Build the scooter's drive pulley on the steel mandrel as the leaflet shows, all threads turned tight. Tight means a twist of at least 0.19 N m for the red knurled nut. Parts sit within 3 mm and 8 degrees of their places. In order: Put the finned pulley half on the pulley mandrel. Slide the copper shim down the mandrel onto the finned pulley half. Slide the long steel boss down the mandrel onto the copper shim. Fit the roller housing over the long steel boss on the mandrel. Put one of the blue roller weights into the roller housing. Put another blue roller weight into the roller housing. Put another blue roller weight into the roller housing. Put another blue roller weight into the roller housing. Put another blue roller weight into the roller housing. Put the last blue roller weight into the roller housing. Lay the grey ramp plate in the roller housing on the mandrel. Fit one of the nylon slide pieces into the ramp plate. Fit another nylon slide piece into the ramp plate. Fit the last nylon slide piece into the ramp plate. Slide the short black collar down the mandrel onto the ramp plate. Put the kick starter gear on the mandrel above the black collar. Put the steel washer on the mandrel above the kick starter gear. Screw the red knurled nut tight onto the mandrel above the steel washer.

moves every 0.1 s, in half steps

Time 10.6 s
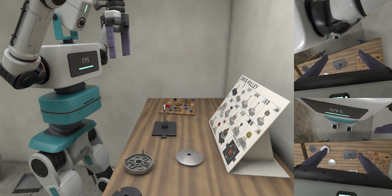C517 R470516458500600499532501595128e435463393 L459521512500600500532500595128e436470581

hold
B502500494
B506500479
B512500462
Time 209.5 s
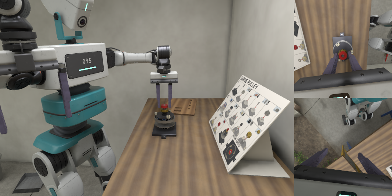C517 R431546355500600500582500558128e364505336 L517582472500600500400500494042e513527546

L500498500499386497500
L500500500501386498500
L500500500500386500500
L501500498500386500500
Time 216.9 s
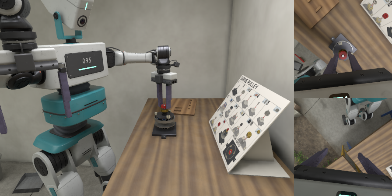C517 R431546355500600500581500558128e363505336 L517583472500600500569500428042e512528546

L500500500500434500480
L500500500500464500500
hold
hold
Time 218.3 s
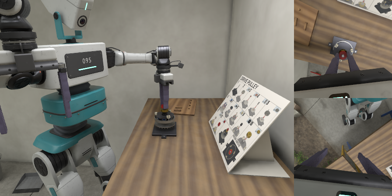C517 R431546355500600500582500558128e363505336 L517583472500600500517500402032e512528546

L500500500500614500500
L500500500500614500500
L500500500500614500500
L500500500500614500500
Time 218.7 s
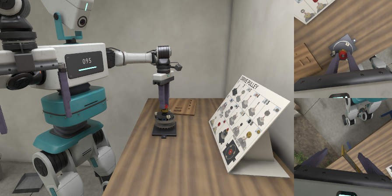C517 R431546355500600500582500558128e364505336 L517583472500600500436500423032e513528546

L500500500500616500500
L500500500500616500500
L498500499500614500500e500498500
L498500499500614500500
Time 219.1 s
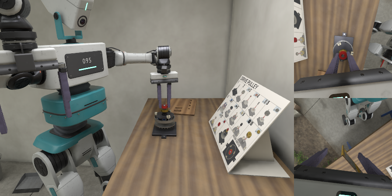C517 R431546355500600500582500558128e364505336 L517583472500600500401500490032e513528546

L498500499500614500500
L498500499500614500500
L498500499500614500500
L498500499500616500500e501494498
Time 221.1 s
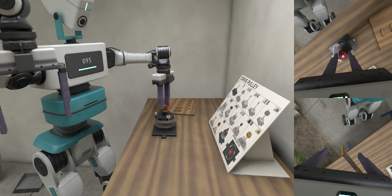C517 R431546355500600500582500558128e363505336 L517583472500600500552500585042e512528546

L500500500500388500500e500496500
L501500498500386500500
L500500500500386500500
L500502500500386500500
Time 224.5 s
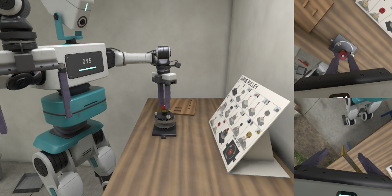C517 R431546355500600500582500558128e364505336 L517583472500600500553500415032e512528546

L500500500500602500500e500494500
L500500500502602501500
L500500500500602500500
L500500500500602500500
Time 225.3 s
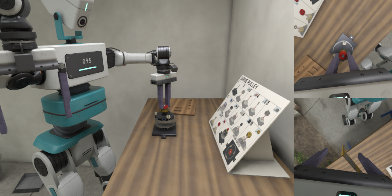C517 R431546355500600500582500558128e364505336 L517583472500600500416500446032e512529546

L498500499500598500500
L498500499500580500500
L498500499500560500500
L498500499500540500500
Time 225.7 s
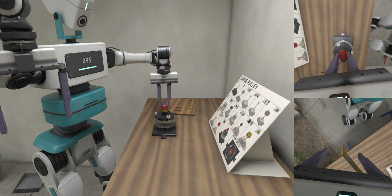C517 R431546355500600500582500558128e363505336 L517583472500600500400500505032e512528546

L498500499500526500500
L498500499500524500500
L498500499500530500500
L498500499500534500500
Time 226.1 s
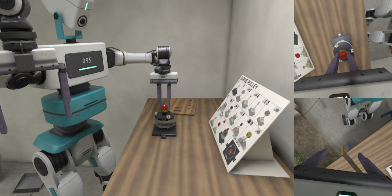C517 R431546355500600500582500558128e363505336 L517583472500600500404500526032e512528546

L498500499500534500500
L498500499500534500500
L498500499500536500500
L498500499500536500500
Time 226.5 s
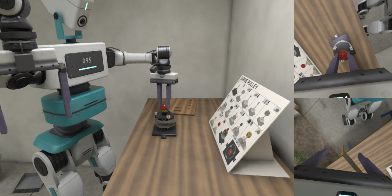C517 R431546355500600500582500558128e363505336 L517583472500600500414500551032e512528546

L498500499500534500500
L498500499500534500500
L498500499500532500500e501492498
L498500499500524500500
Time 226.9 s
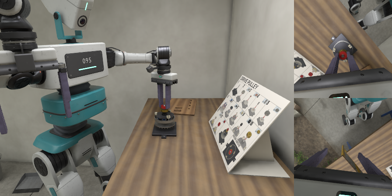C517 R431546355500600500582500558128e363505336 L517583472500600500430500572032e512528546

L498500499500516500500
L498500499500512500500
L498500499500512500500
L498500499500512500500
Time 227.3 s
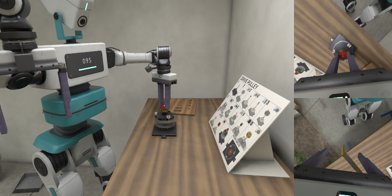C517 R431546355500600500582500558128e363505336 L517583472500600500439500579032e513528546

L498500499500512500500
L498500499500520500500
L498500499500530500500
L498500499500534500500
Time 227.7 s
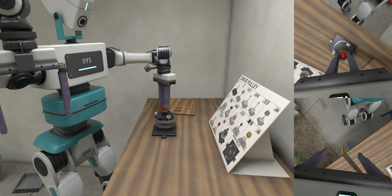C517 R431546355500600500582500558128e363505336 L517583472500600500452500588032e513528546

L498500499500534500500
L498500499500534500500
L498500499500534500500
L498500499500526500500
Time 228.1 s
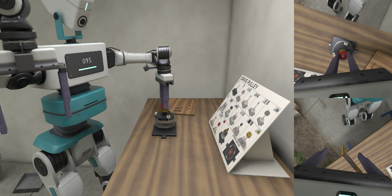C517 R431546355500600500582500558128e363505336 L517583472500600500475500597032e513528546

L498500499500518500500
L498500499500514500500
L498500499500514500500
L498500499500514500500
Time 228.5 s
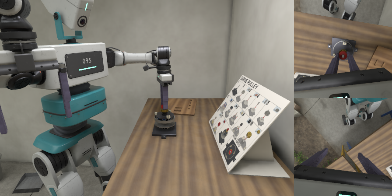C517 R431546355500600500582500558128e363505336 L517583472500600500486500599032e513528546

L498500499500514500500
L498500499500514500500
L498500499500512500500
L500500500500512500500
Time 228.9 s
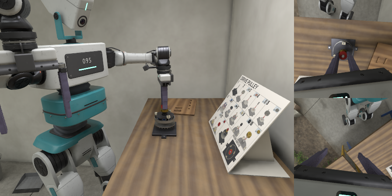C517 R431546355500600500582500558128e363505336 L517583472500600500495500600032e513528546

L500500500500514500500
L498500499500514500500
L498500499500514500500
L500500500500514500500
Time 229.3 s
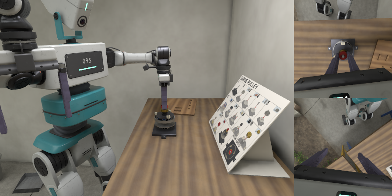C517 R431546355500600500582500558128e363505336 L517583472500600500502500600032e513528546

L500500500500496500500
hold
hold
hold
hold
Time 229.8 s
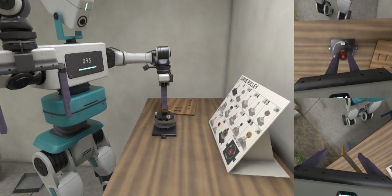C517 R431546355500600500582500558128e363505336 L517583472500600500502500600032e513528546

L500500500500506500500
L500500500500514500500
L500500500500524500500
L500500500500498500500
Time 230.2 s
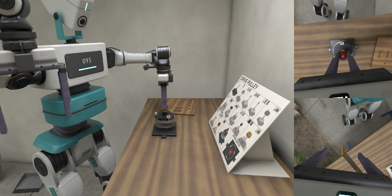C517 R431546355500600500582500558128e363505336 L517583472500600500510500599033e512528546

hold
hold
hold
hold
L500500500500508500500
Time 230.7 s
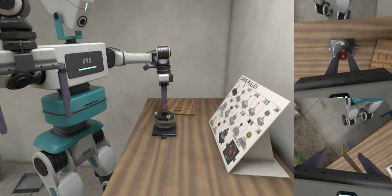C517 R431546355500600500582500558128e363505336 L517583472500600500505500600032e513528546

L500500500500516500500
L500500500500528500500
L500500500500534500500
L500500500500528500500
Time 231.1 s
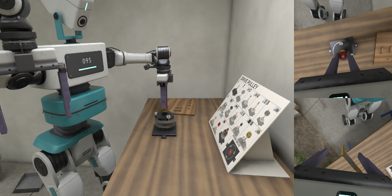C517 R431546355500600500582500558128e363505336 L517583472500600500524500597033e512528546

L500500500500520500500
L500500500500514500500
L500500500500514500500
L500500500500514500500
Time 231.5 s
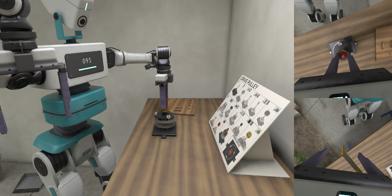C517 R431546355500600500582500558128e363505336 L517583472500600500534500594033e512529546

L500500500500514500500
L500500500500522500500
L500500500500532500500
L500500500500536500500
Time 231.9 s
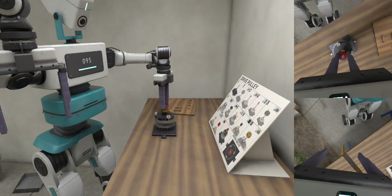C517 R431546355500600500582500558128e363505336 L517583472500600500551500586033e512529546

L499500502500538500500
L497500501500540500500
L500500500500538500500
L500500500500528500500
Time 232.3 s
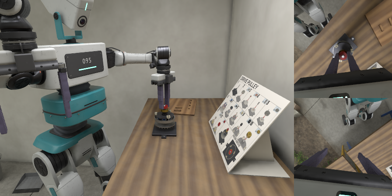C517 R431546355500600500582500558128e363505336 L517583472500600500572500570033e512529546

L500500500500518500500
L500500500500514500500
L500500500500514500500
L500500500500512500500
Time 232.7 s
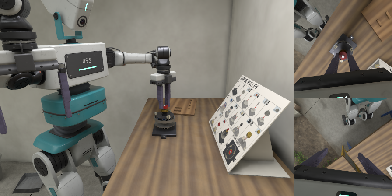C517 R431546355500600500582500558128e363505336 L517583472500600500579500562033e512529546

L500500500500512500500
L500500500500516500500
L500500500500516500500
L500500500500510500500
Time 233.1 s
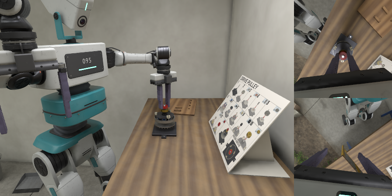C517 R431546355500600500582500558128e363505336 L517583472500600500584500554032e512529546

hold
hold
L500500500500502500510
hold
hold
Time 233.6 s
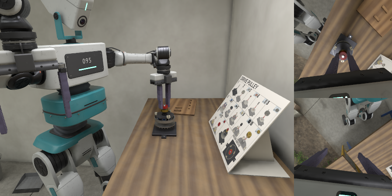C517 R431546355500600500582500558128e363505336 L517583472500600500585500553042e512529546

hold
L500500500500496500500
L500500500500476500500
L500500500500450500500
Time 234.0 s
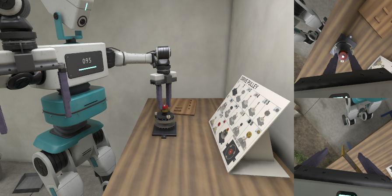C517 R431546355500600500582500558128e363505336 L517583472500600500581500559042e512529546

L500500500500420500500e501492498
L500500500500398500500
L500498500500388500500
L500500500500386500500
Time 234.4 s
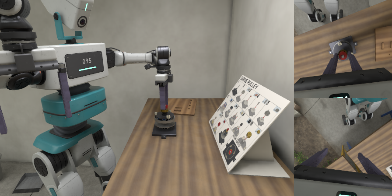C517 R431546355500600500582500558128e364505336 L517583472500600500522500598042e512528546

L500500500500386500500
L500500500500386500500
L500500500500386500500
L500500500500386500500
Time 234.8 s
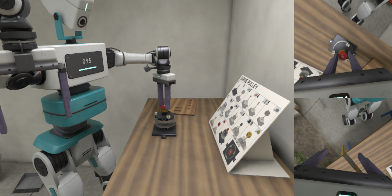C517 R431546355500600500582500558128e364505336 L517583472500600501439500579042e513529546

L500500500500386500500e500494500
L500500500500386500500
L500500500498386499500
L500500500498386499500
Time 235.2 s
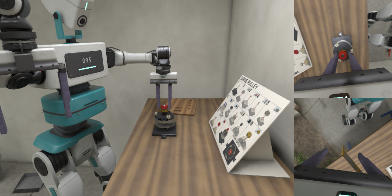C517 R431546355500600500582500558128e363505336 L517583472500600501401500515042e512529546

L500500500500386500500
L500500500500386500500
L500500500500386500500
L500500500500386500500e500494504
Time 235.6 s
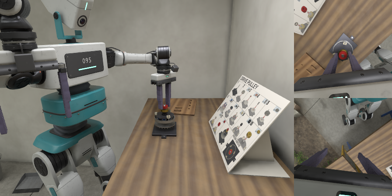C517 R431546355500600500582500558128e363505336 L517583472500600500432500426042e512529546

L500500500500386500500
L500498500500386500500
L500498500500386500500
L500500500500386500500
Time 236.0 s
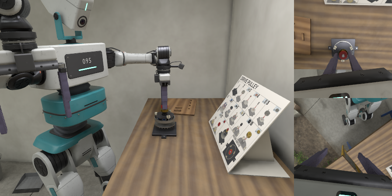C517 R431546355500600500582500558128e364505336 L517583472500600500513500401042e512529546

L500500500500386500500
L500500500500390500500
L500500500500410500500
L500500500500436500480e500496500
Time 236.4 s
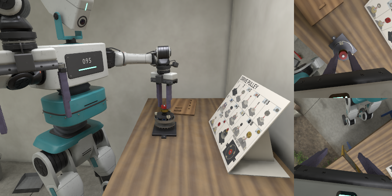C517 R431546355500600500582500558128e364505336 L517583472500600500580500440042e512529546

L500500500502466501500
L500500500502488501500
hold
hold
